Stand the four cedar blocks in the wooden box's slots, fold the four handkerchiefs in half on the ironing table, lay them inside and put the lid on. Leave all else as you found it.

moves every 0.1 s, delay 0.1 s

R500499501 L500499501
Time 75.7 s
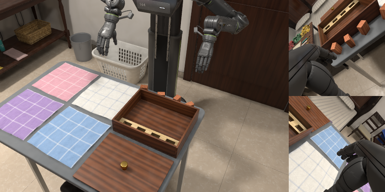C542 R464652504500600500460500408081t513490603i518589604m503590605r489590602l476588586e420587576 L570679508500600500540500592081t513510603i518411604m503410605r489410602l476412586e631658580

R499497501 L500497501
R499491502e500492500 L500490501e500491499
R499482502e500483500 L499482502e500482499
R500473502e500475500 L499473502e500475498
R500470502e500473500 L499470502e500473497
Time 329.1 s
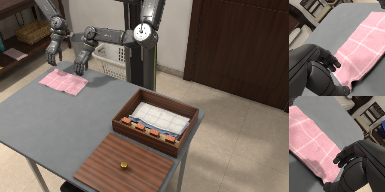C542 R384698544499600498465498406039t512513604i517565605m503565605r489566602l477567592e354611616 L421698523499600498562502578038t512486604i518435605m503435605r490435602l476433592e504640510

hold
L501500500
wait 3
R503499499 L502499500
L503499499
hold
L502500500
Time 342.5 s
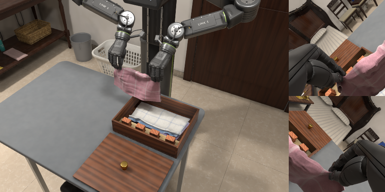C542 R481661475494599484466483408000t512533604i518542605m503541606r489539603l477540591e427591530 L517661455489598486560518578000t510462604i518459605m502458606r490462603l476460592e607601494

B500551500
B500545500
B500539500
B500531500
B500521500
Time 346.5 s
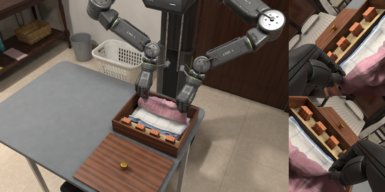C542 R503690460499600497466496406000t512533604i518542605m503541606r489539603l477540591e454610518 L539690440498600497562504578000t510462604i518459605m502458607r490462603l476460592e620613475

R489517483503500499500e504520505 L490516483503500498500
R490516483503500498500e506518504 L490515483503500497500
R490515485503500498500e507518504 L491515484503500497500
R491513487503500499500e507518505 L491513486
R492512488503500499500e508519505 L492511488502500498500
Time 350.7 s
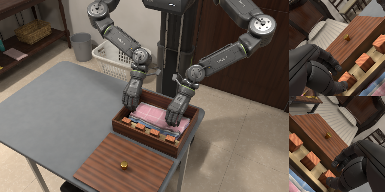C542 R491684439494599487466486407020t513523605i518555605m503556605r489556602l477557591e450622517 L527684419492599488561514578020t513477604i517445605m504444605r490444602l477442592e608614464

B543500500
B542500500
B536500500
B526500500
B514500500
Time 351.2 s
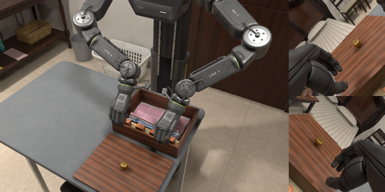C542 R480686419495599487466487407020t513523605i518555605m503556605r489556602l477557591e439621499 L516686399492599489561513578020t513477604i517445605m504444605r490444602l477442592e598614447

hold
hold
hold
hold
R498501499
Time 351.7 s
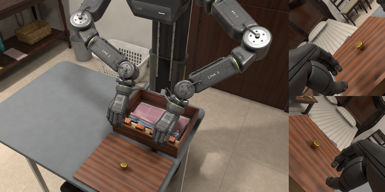C542 R479685419495599487466486407020t513523605i518555605m503556605r489556602l477557591e439622499 L516685399492599488561514578020t513477604i517445605m504444605r490444602l477442592e598614446

hold
hold
hold
hold
hold
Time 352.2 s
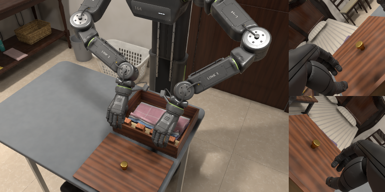C542 R479685418495599487466486407020t513523605i518555605m503556605r489556602l477557591e439622499 L515685398492599489561514578020t513477604i517445605m504444605r490444602l477442592e598614446

hold
R496499506t500497500i500503500m500503500r500503500l500503500 L497500500t500504500i500495500m500496500r500496500l500496500
R491497511t500491500i500509500m500508500r500509500l500509500 L495499500t500510500i500490500m500490500r500491500l500491500
R484496519t500486500i500514500m500513500r500514500l500513500 L491499499501501499500t500513500i500486500m500486500r500487500l500487500
R480495524t500486500i500513500m500513500r500512500l500513500 L488500498m500490500
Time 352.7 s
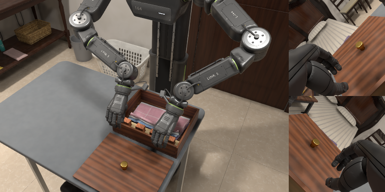C542 R477685420495599487466486407031t513518605i518561605m503561605r489562602l477563592e435621501 L514685398492599489561514578033t513483604i517438605m504438605r490438603l476436592e596614445

R474494531499499500500r500508500e467496520 L485501496501502499500
R469493535e463493524 L483502495501502499500
R466492539e461491528 L482501494502502498500
R466492540e462491532 L480501494502502498500
R465492541500500500500e463491535 L480501494502502499500
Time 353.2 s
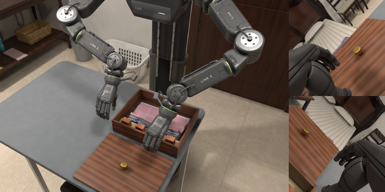C542 R465682434495599486467485407053t512506605i518572605m503572605r489572602l476574592e418619512 L507686395494599492564510576048t513491604i517430605m503430605r490430602l476429592e588615442

R465493541e465491538 L480501494501502499500
R466494542e468491540 L480501494501502499500
R467494543500500500500e470489542 L480501494502502498500
R468495544e473490545 L480501494502502498500
R468496545e476489547 L480502494502502498500
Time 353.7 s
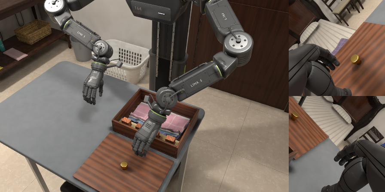C542 R448679455495599485467484407053t512506605i518572605m503572605r489572602l476574592e404614531 L497688391496600496567506574048t513491604i517430605m503430605r490430602l476429592e578615439

R469496545500499500500e479488549 L481503494501502499500
R469496544e481487552 L482504494501502499500
R470496544500500500500e485487553 L483506494501502499500
R470496544e489486553 L484507493501502499500
R472496542e493485551 L485508494501501499500
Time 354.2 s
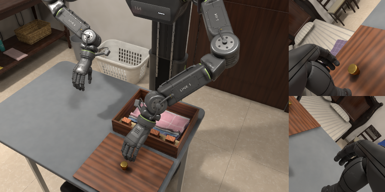C542 R435677473495599484467483407053t512506605i518572605m503572605r489572602l476574592e396609555 L490690388498600498569503572048t513491604i517430605m503430605r490430602l476429592e567616438

R474497539500500501500e496485548 L487509494501501499500
R478497533 L488507495
R481498528 L491507496
R486497521500500500500 L493505498500500499500
R490498516 L496504498
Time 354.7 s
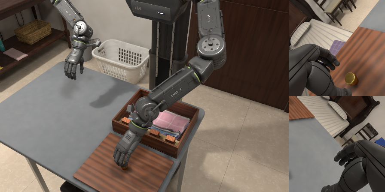C542 R424676489494599484467483407053t512506605i518572605m503572605r489572602l476574592e395603574 L483694386500600500570501571048t513491604i517430605m503430605r490430602l476429592e558618438

R495499509 L498502499
L500500500500500500500
R500499501
R501499501
hold
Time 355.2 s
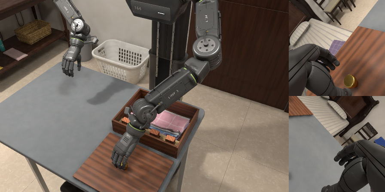C542 R422676491494599484467483407053t512506605i518572605m503572605r489572602l476574592e396602577 L483694385500600500570500571048t513491604i517430605m503430605r490430602l476429592e556618438

hold
hold
L502499501
R502500499
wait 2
R501499501
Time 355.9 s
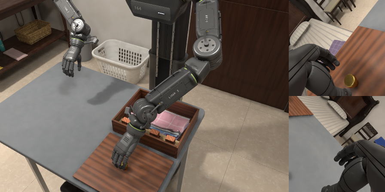C542 R422676491494599484467483407053t512506605i518572605m503572605r489572602l476574592e396602577 L483694385500600500570500571048t513491604i517430605m503430605r490430602l476429592e557618438

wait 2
Lt500501500i500499501
Lt500505501i501494502m500497501r500505499l501501500
Lt500512501i502488501m501490501r500520490l502515499
Lt500516499i502487499m501484500r501534471l505533488
Lt500514498i502488498m502484499r502528459l505536468
Lr502513466l503522463
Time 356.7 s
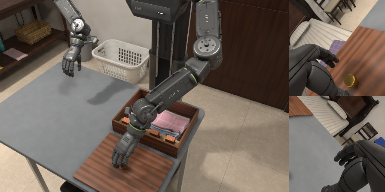C542 R422676491494599484467483407053t512506605i518572605m503572605r489572602l476574592e396602577 L483694385500600500570500571075t513505605i519417606m504418606r491460582l480455585e557618438

Lr500502482l501505473
Lr500500494l500500490
hold
L501500501t500495501i500508501m500506500l500499498
L501501501t500489501i500513501m500512500
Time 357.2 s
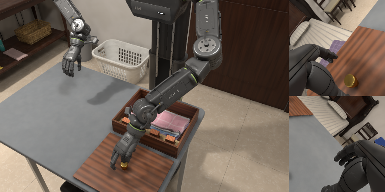C542 R422676491494599484467483407053t512506605i518572605m503572605r489572602l476574592e396602577 L483694385500600500570500571081t513509604i520413605m506412605r491466556l482468552e557618438

L501502501t500488501i500513500m500512500
L502504501t500487500i500511500m500512500
L502505501t500494500i500505500m500505500
L502506501t500495500i500504500m500505500
L501507501t500495500m500502500
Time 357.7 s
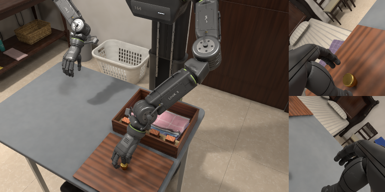C542 R422676491494599484467483407053t512506605i518572605m503572605r489572602l476574592e396602577 L483696385500600500570500571054t513494604i520429605m506427605r491466556l482467550e556619439

L501507501t500486499i499507499m500507499r500500498l501500498
L501506501t500497500i500502500m500502500r500500499l501500500
L501506501t500502500i500498500r500500501
L501506501r500500501
L501507501i500498500
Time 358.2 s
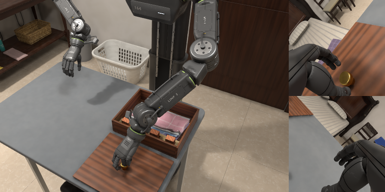C542 R422676491494599484467483407053t512506605i518572605m503572605r489572602l476574592e396602577 L483700385500600500570500571047t513490604i520431605m506431605r492466556l482467550e554621440

L502507501
L502507501t500501500
L501506501
L501505501
L501504501
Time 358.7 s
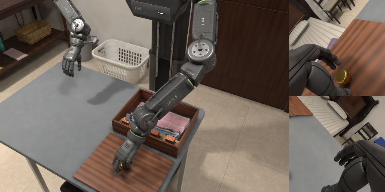C542 R422676491494599484467483407053t512506605i518572605m503572605r489572602l476574592e396602577 L483703385500600500570500571048t513491604i520430605m506430605r492466556l482467550e552623441

L501503501
hold
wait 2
Lt500497500i500503500m500503500
Lt500495500i500505500m500505500
Lt500495500i500505500m500505500
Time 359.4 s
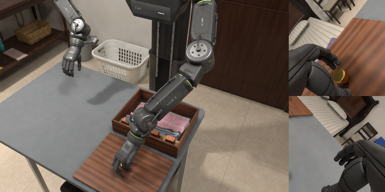C542 R422676491494599484467483407053t512506605i518572605m503572605r489572602l476574592e396602577 L483704385500600500570500571044t513489604i520433605m506433605r492466556l482467550e552624442

Lt500495500i500505500m500505500
Lt500496500i500505500m500505500
Lt500496500i500505500m500505500
Lt500496500i500504500m500505500
Lt500496500i500504500m500505500
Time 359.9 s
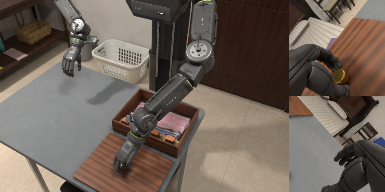C542 R422676491494599484467483407053t512506605i518572605m503572605r489572602l476574592e396602577 L483704385500600500570500571031t513483604i520440605m505440605r492466556l482467550e552624442

Lt500496500i500504500m500505500
Lt500496500i500504500m500503500
Lt500496500i500499500m500499500
L502500502t500499500i500501500m500501500
Lt501489497i499506498m500507497r500500499l500500499
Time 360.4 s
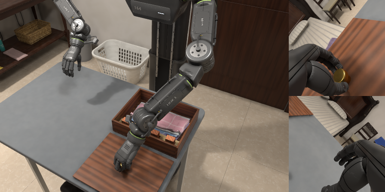C542 R422676491494599484467483407053t512506605i518572605m503572605r489572602l476574592e396602577 L483704385500600500570500571024t513479605i520442605m506443606r492466556l482467550e552624442

Lt502479493i498513497m499513495r500500497l500500498
Lt503473489i498516495m499516493
Ll501500498
Lt503473489i498515495r500500498l501500498
Lr500500498
Lr500500498l500500498
hold
Lt502474489r500500498l500500498
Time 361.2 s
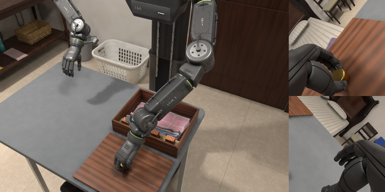C542 R422676491494599484467483407053t512506605i518572605m503572605r489572602l476574592e396602577 L483704385500600500570500571020t513476604i520444605m505444605r492467551l482467546e552624442

L502497502
L502494502
L501490501r500499498l500499498
L501486501500500501500
L500483501
L500480502
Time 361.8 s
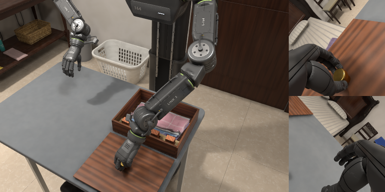C542 R422676491494599484467483407053t512506605i518572605m503572605r489572602l476574592e396602577 L483702385500600500570500571020t513476604i520444605m505444605r492466548l482466543e554622440

L501479501
L501480502i498515495r500499499l500499500e505489494
L501481501e504488495
L501481501
L501481502
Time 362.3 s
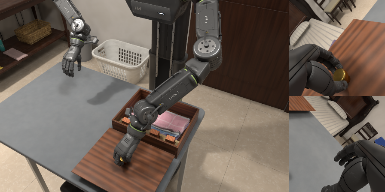C542 R422676491494599484467483407053t512506605i518572605m503572605r489572602l476574592e396602577 L483694385500600500570500571020t513476604i520444605m505444605r492465547l482465543e558618438

L501481502
L501481502
L501482501
L501483501
L501485501
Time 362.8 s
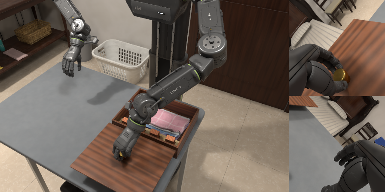C542 R422676491494599484467483407053t512506605i518572605m503572605r489572602l476574592e396602577 L483687385500600500570500571020t513476604i520444605m505444605r492465547l482465543e561614437

L501488502
L501491502
L501493501
hold
L501497501
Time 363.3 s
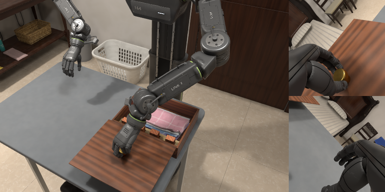C542 R422676491494599484467483407053t512506605i518572605m503572605r489572602l476574592e396602577 L483683385500600500570500571020t513476604i520444605m505444605r492465547l482465543e562613436

hold
hold
L502498504
L504497507
L506497511
L508497514
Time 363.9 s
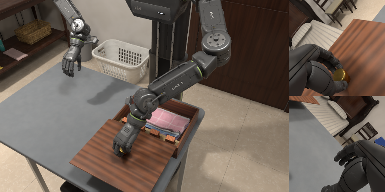C542 R422676491494599484467483407053t512506605i518572605m503572605r489572602l476574592e396602577 L484683387500600500570500571020t513476604i520444605m505444605r492465547l482465543e564612436

L510498518
L512498521e517497500
L513498524e519498501
L515498526e521498502
L516498526e521499503
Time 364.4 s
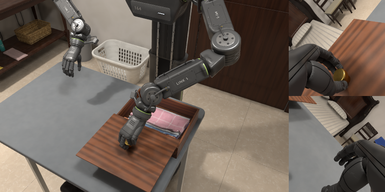C542 R422676491494599484467483407053t512506605i518572605m503572605r489572602l476574592e396602577 L489683396500600499570501571020t513476604i520444605m505444605r492465547l482465543e572612437

L516498527e520499503
L515498527
L515498527
L515497527
L515498527
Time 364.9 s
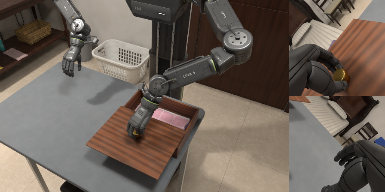C542 R422676491494599484467483407053t512506605i518572605m503572605r489572602l476574592e396602577 L496683407499600500570501571020t513476604i520444605m505444605r492465547l482465543e582612439

L515498527
L515498527
L515498527
L515498527
L515498527500499499500e513500506
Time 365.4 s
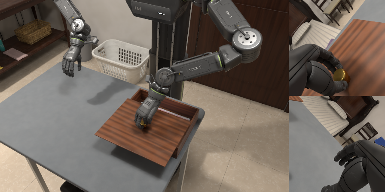C542 R422676491494599484467483407053t512506605i518572605m503572605r489572602l476574592e396602577 L503683420500600500570501571020t513476604i520444605m505444605r492465547l482465543e591613442

L515498527e512498505
L515498527
L515499527
L514500526
L514501525
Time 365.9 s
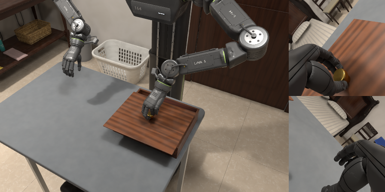C542 R422676491494599484467483407053t512506605i518572605m503572605r489572602l476574592e396602577 L509683431500600499569500572020t513476604i520444605m505444605r492465547l482465543e597613445

L512502523
L511502520
L510502517
L508501514
L506501512
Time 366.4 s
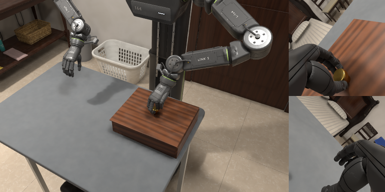C542 R422676491494599484467483407053t512506605i518572605m503572605r489572602l476574592e396602577 L514685440500600500569500572020t513476604i520444605m505444605r492465547l482465543e601614448

L505501509
hold
hold
hold
hold
hold
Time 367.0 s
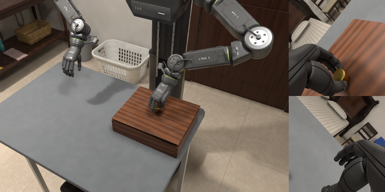C542 R422676491494599484467483407053t512506605i518572605m503572605r489572602l476574592e396602577 L515685441500600500569500572020t513476604i520444605m505444605r492465547l482465543e602615449

hold
L501498501501500501500
L501499501
L501499501501500502500
L501499501
L501500501
L501500501500500501500
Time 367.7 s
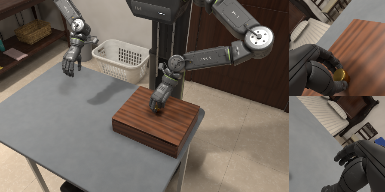C542 R422676491494599484467483407053t512506605i518572605m503572605r489572602l476574592e396602577 L515686441499600501569500572020t513476604i520444605m505444605r492465547l482465543e603615449

L500501501
hold
L500501501t502473489i498516495m500514495r499499500
hold
L501501501
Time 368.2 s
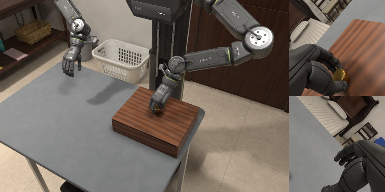C542 R422676491494599484467483407053t512506605i518572605m503572605r489572602l476574592e396602577 L515687441498600501569501572019t513476604i521445605m506444605r491464547l482465543e603615449

L501501501
L501501502
L500501502
L500501501
L501501501
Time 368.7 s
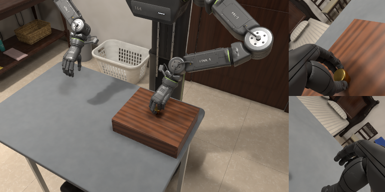C542 R422676491494599484467483407053t512506605i518572605m503572605r489572602l476574592e396602577 L515688441498600501569501572019t513477604i521445605m506445606r491464547l482465543e602616450

L501502501
L500498501
hold
hold
hold
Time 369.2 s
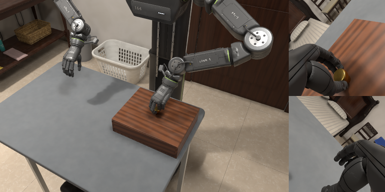C542 R422676491494599484467483407053t512506605i518572605m503572605r489572602l476574592e396602577 L515688441498600501569501572019t513477604i521445605m506445606r491464547l482465543e602616450

hold
hold
hold
L501500501t503473489i497515494m499514494
hold
L501501501
hold
L501502501
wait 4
L501498501
hold
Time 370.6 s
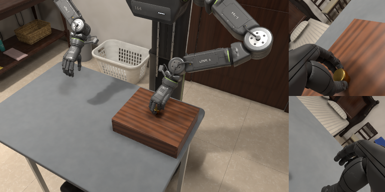C542 R422676491494599484467483407053t512506605i518572605m503572605r489572602l476574592e396602577 L515688441498600501569501572019t513477604i521445605m506445605r491464547l482465543e602616450

hold
hold
L501498501
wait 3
L500499501t503478492i497512496m499511496
Lt501491498i499505499m500504499
Lt500501500i501500500m500499500
Lt500501500i501499500
L501500501t500501500i500498500m500498500
